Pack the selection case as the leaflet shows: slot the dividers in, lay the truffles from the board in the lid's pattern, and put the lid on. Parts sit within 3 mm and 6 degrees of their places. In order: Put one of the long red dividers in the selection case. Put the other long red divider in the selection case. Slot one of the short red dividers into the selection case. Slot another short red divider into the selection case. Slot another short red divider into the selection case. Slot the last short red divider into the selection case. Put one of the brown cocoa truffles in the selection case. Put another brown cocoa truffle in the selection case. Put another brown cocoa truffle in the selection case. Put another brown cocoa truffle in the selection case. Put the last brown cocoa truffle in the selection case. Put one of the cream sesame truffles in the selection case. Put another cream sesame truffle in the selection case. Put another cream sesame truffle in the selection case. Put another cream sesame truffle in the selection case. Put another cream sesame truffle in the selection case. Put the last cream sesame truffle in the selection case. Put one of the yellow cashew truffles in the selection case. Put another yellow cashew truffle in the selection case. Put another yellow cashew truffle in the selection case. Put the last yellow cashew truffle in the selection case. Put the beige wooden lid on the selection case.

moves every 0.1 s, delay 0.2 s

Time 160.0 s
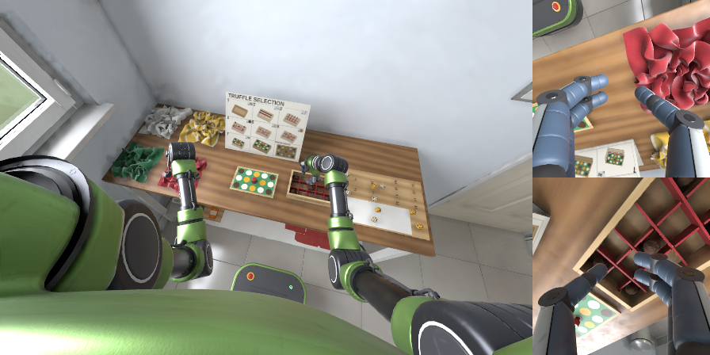C561 R553703364495600508556509418031t500475646i512523647m488523646e560648259 L418689359500600500419500559032t500525645i512476646m488476647e449653266

R557499464494492496500
R557499464494492496500
R557500463495492495500
R557500463495492495500
R557500463495492495500
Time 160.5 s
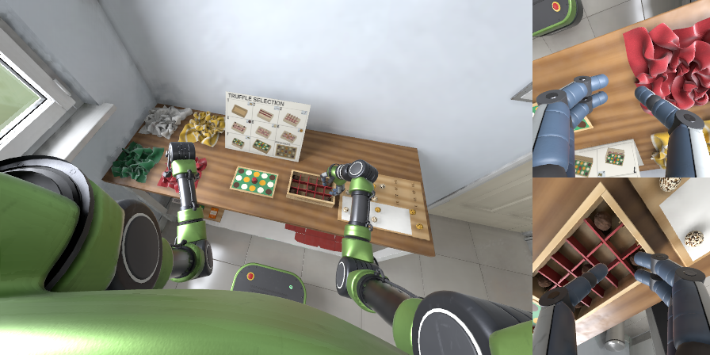C561 R577702349500600500566500425031t500475646i512524647m488523647e565650253 L417689359500600500419500559032t500525645i512476646m488476647e449653266

R557499464494492495500
R556500464494492494500
R556500464495492494500
R557500464495492494500
R555501464495492495500
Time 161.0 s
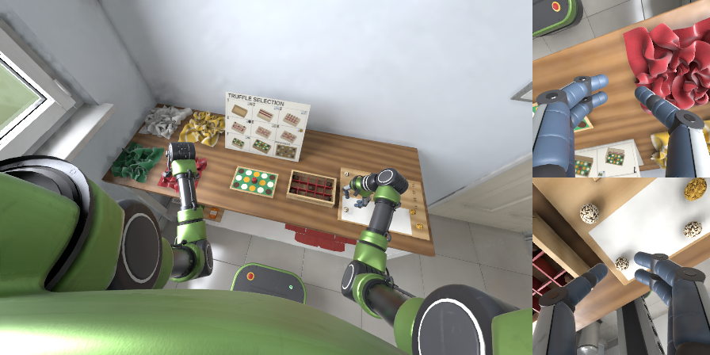C561 R601703333508599493574490433031t500475646i512524647m488523647e569650249 L417689359500600500419500559032t500525645i512476646m488476647e449653266

R553504466495492495500
R543510472496494495500
R528516481498496497500
R514516489499498498500
R505510495
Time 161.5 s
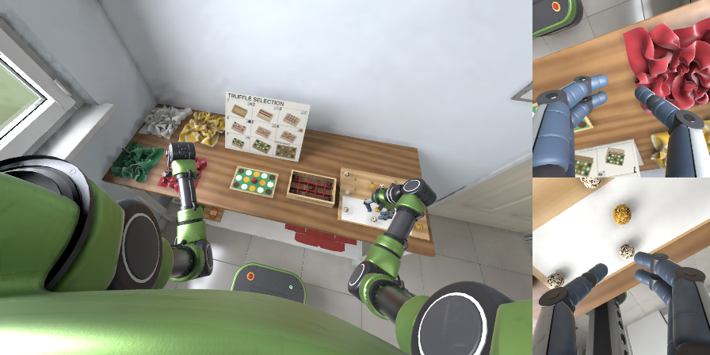C561 R623705320515598489579481442031t500475646i512524647m488523647e574650249 L417689359500600500419500559032t500525645i512476646m488476647e449653266

hold
R500501499
hold
hold
R500507499
R500516499
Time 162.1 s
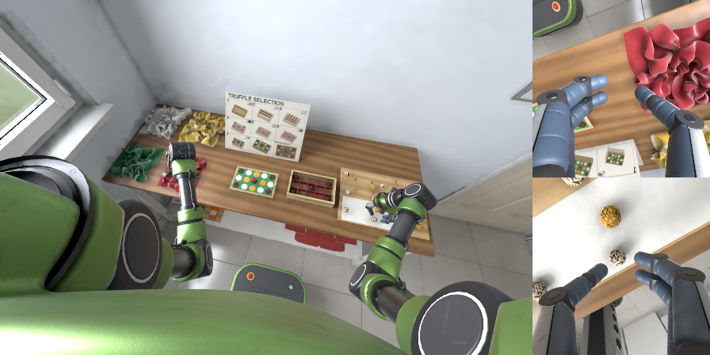C561 R625709318517598488580480444031t500475646i512524647m488523647e575650248 L417689359500600500419500559032t500525645i512476646m488476647e449653266

R500521499
R500521499
R500515499
hold
hold
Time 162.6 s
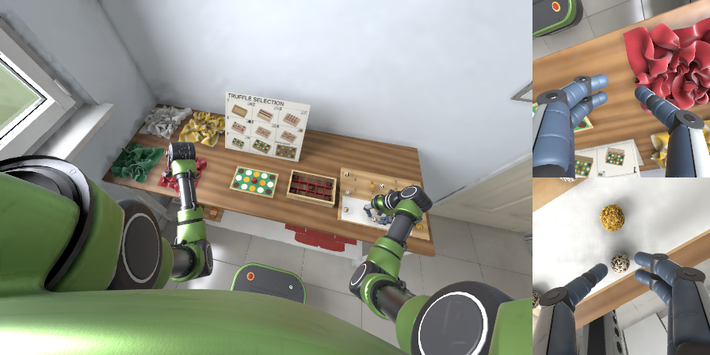C561 R625715318517598488580480444031t500475646i512524647m488523647e575650248 L417689359500600500419500559032t500525645i512476646m488476647e449653266

Rt500505500i500496500m500496500
Rt500506500i500495500m500495500
Rt500506500i500495500
Rt500506500i500495500m500495500
Rt500506500i500495500m500495500
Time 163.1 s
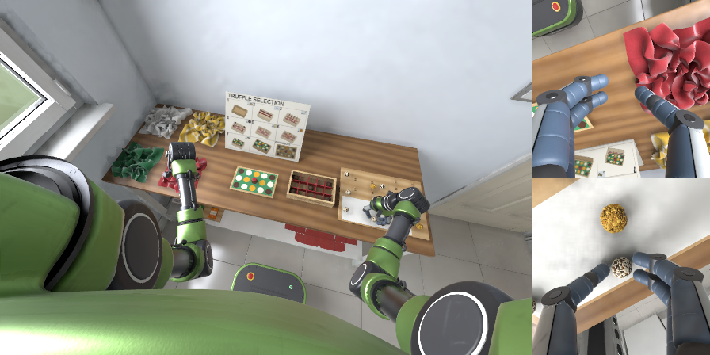C561 R625717318517598488580480444025t500479646i512521647m488521647e575650248 L417689359500600500419500559032t500525645i512476646m488476647e449653266

Rt500506500i500495500m500495500
Rt500502499i500499500m500499500
Rt500505498i500497499m500497499
Rt500508496i500495497m500494497
Rt500510496i500493497m500492497
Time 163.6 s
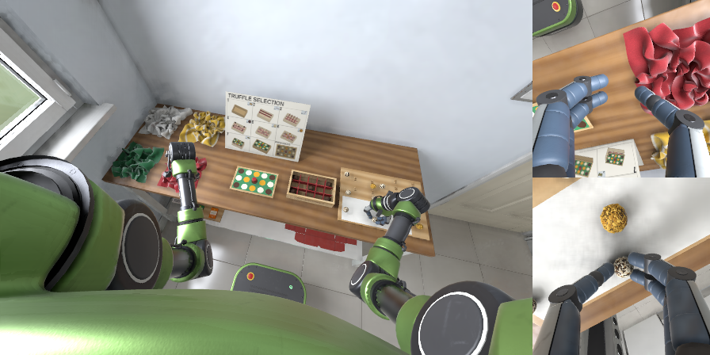C561 R625717318517598488580480444017t500483647i512517647m488517647e575650248 L417689359500600500419500559032t500525645i512476646m488476647e449653266

hold
hold
R500491500
R499482500
R496467502500499500500
R490459506500497500500
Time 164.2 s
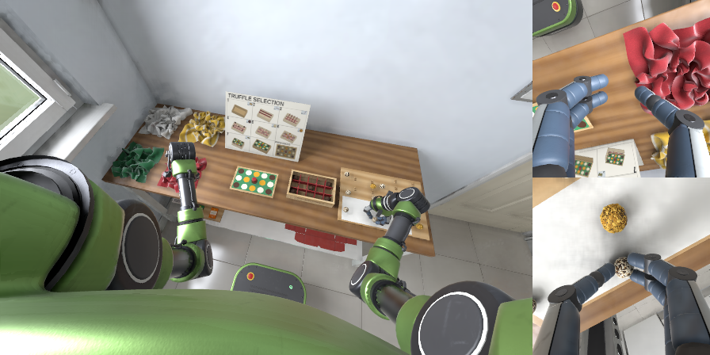C561 R625716318517598488580480444015t500485645i512516646m488517647e575650248 L417689359500600500419500559032t500525645i512476646m488476647e449653266

R476465516500494500500
R462477526500492500500
R451489533499490500500
R447495536500489500500
R446498537500488500500
